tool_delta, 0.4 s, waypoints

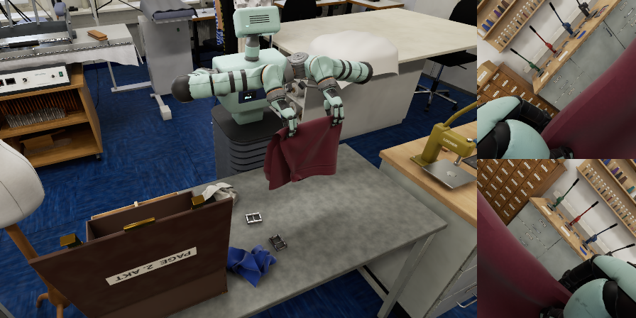R 158 553 864, 7 98 -16, 39 -18 -90, 3, tips 14 33 103, 18 49 104, 4 49 104. L 323 552 934, 8 98 -17, -39 18 90, 3, tips 15 -34 103, 19 -50 105, 4 -50 104. Base. Camera 935, -1 61 80, 100 2 0

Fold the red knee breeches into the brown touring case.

R500509472500500500497t504531481i498478489m500489495 L500491472500500500497t504470482i497523489m500510495 B500500500
